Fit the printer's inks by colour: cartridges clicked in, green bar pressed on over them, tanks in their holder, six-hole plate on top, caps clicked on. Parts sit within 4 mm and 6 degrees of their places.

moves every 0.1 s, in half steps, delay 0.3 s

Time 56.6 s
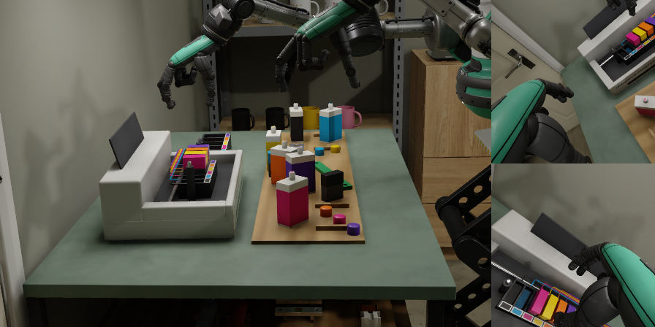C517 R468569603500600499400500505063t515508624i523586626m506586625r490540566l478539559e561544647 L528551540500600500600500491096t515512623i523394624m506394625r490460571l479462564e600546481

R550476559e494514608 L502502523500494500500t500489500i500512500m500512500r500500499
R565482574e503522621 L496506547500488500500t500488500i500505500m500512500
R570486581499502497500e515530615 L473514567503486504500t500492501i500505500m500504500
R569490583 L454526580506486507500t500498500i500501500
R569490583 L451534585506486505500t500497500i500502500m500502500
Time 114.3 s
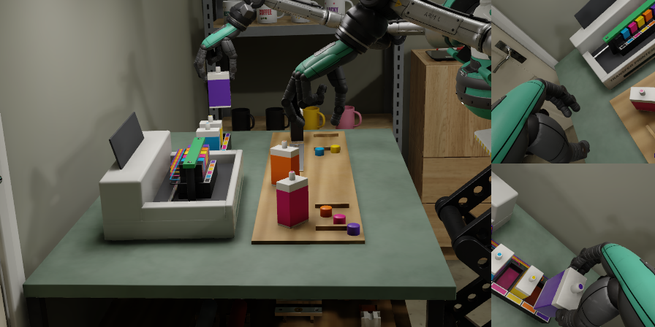C517 R477575704501600500400501500050t514512624i524578625m506578625r490543556l478542551e582550713 L527567541500600500600500491043t515482625i524424625m506424625r490460566l479461559e609541479

R494552508501502503500
R499536502
R502518501500500500500
Rt503525496
R501498498
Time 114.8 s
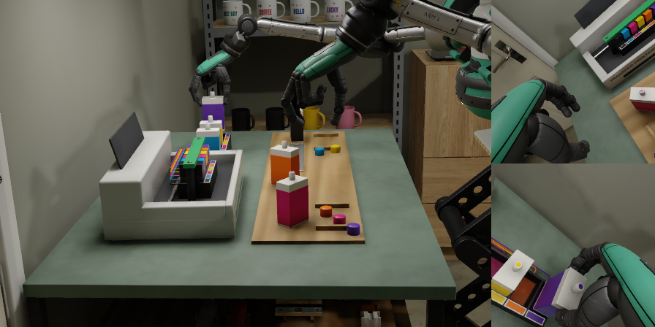C517 R472593712500600501400500504050t514512624i524578625m506578625r490543556l478542551e580556710 L527567541500600500600500491043t515482625i524424625m506424625r490460566l479461559e609541479

hold
hold
R500500500500502500500
R498500499500504500500
R498502499
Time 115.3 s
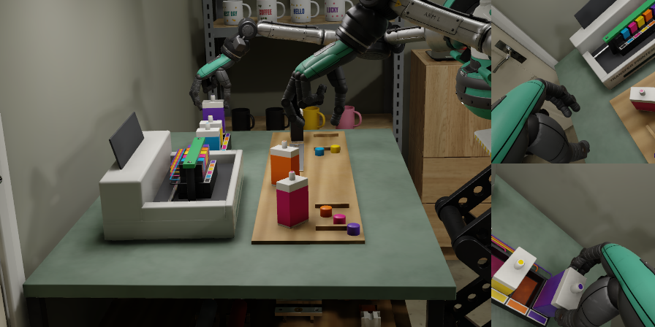C517 R473595712500600501400500503050t515512624i524578625m506577625r490543556l478542551e580557710 L527567541500600500600500491043t515482625i524424625m506424625r490460566l479461559e609541479

hold
R501504498
R501508498
R500510500
R502510501
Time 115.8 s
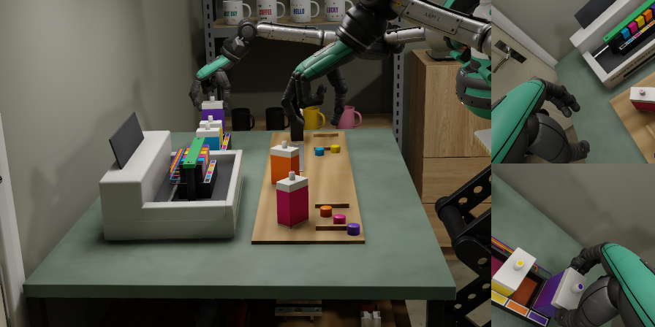C517 R472595712500600501400500505050t515512624i524578625m506577625r490543556l478542551e580557710 L527567541500600500600500491043t515482625i524424625m506424625r490460566l479461559e609541479

R501514498
R500518500
R500500500500500500500
hold
hold
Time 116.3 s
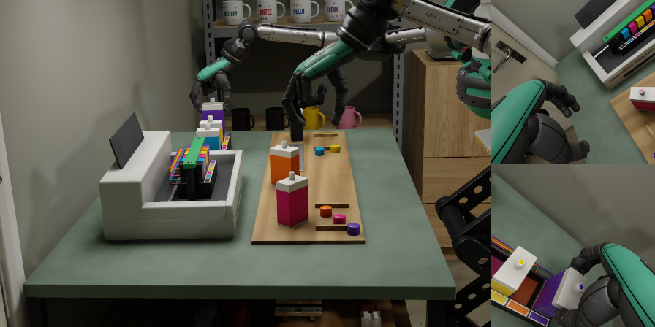C517 R472596712500600501400500505050t515512624i523577625m506577625r490543556l478542551e580558710 L527567541500600500600500491043t515482625i524424625m506424625r490460566l479461559e609541479

hold
hold
hold
R500490500
R502482501498500499500
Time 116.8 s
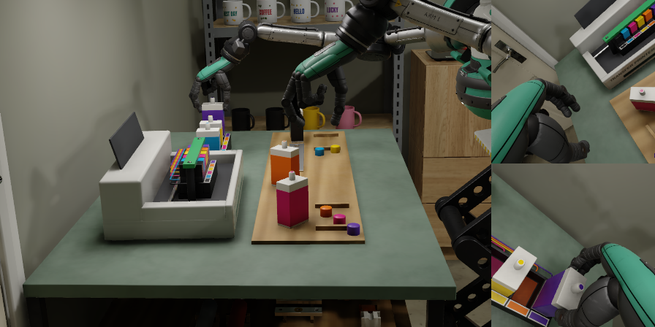C517 R472596712500600501400500505050t515512624i524577625m506577625r490543556l478542551e580558710 L527567541500600500600500491043t515482625i524424625m506424625r490460566l479461559e609541479

R502482501t501525496i499489499
hold
R500496500
hold
hold
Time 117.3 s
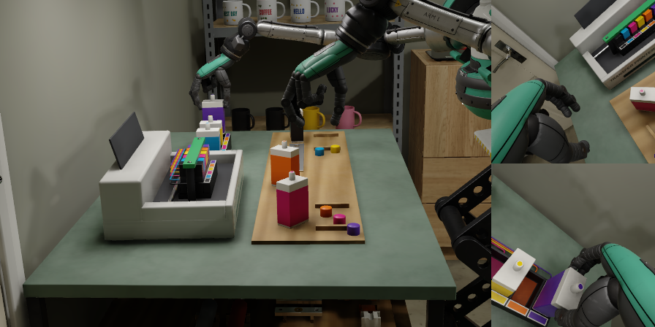C517 R472594712500600500400500505050t515512624i524578625m506577625r490543556l478542551e580557710 L527567541500600500600500491043t515482625i524424625m506424625r490460566l479461559e609541479

R499500502500498500500
R498500504500496500500
R498502504
R499504502
R500506500
R501508498
